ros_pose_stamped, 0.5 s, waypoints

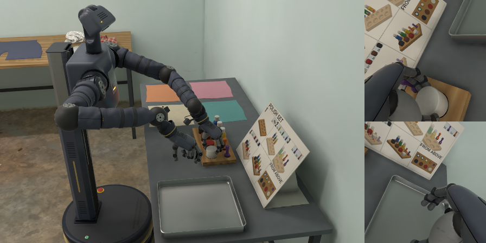R 471 -450 196, 0 0 -100, 100 -9 0, 62, tips 15 8 124, 24 85 126, 6 85 126, -10 40 66, -22 39 59. L 592 -193 63, 0 1 -100, -87 50 0, 44, tips 15 -16 124, 24 -75 126, 6 -75 125, -10 -43 56, -22 -42 51. Base. Camera 473 -1658 1070, -1 86 -50, 100 1 -1
right_pose: {position: {x: 0.4712, y: -0.4504, z: 0.1959}, orientation: {x: 0.737, y: 0.676, z: 0.002, w: 0.001}}
right_gripper: {position: 0.0621}
right_thumb: {thumb_x: 0.0148, thumb_y: 0.0079, thumb_z: 0.1245}
right_index: {index_x: 0.0242, index_y: 0.0849, index_z: 0.1257}
right_middle: {middle_x: 0.0062, middle_y: 0.0851, middle_z: 0.1256}
right_ring: {ring_x: -0.0098, ring_y: 0.0401, ring_z: 0.0662}
right_little: {little_x: -0.0215, little_y: 0.0388, little_z: 0.0594}
left_pose: {position: {x: 0.5921, y: -0.1930, z: 0.0634}, orientation: {x: -0.500, y: 0.866, z: 0.003, w: 0.001}}
left_gripper: {position: 0.0443}
left_thumb: {thumb_x: 0.0152, thumb_y: -0.0158, thumb_z: 0.1243}
left_index: {index_x: 0.0237, index_y: -0.0749, index_z: 0.1256}
left_middle: {middle_x: 0.0063, middle_y: -0.0752, middle_z: 0.1255}
left_ring: {ring_x: -0.0100, ring_y: -0.0434, ring_z: 0.0555}
left_little: {little_x: -0.0219, little_y: -0.0419, little_z: 0.0507}
base: {forward: 0.0000, left: 0.0000, turn_left: 0.000}

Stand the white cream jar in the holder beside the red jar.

right_pose: {position: {x: 0.4711, y: -0.4503, z: 0.1960}, orientation: {x: 0.737, y: 0.676, z: 0.002, w: 0.001}}
right_gripper: {position: 0.0620}
right_thumb: {thumb_x: 0.0148, thumb_y: 0.0083, thumb_z: 0.1244}
right_index: {index_x: 0.0241, index_y: 0.0847, index_z: 0.1257}
right_middle: {middle_x: 0.0061, middle_y: 0.0849, middle_z: 0.1256}
right_ring: {ring_x: -0.0099, ring_y: 0.0400, ring_z: 0.0660}
right_little: {little_x: -0.0213, little_y: 0.0387, little_z: 0.0595}
left_pose: {position: {x: 0.5915, y: -0.1934, z: 0.0513}, orientation: {x: -0.500, y: 0.866, z: 0.003, w: 0.001}}
left_gripper: {position: 0.0297}
left_thumb: {thumb_x: 0.0163, thumb_y: -0.0339, thumb_z: 0.1212}
left_index: {index_x: 0.0226, index_y: -0.0657, index_z: 0.1242}
left_middle: {middle_x: 0.0062, middle_y: -0.0660, middle_z: 0.1230}
left_ring: {ring_x: -0.0101, ring_y: -0.0437, ring_z: 0.0554}
left_little: {little_x: -0.0215, little_y: -0.0419, little_z: 0.0507}
base: {forward: -0.0001, left: 0.0000, turn_left: 0.000}
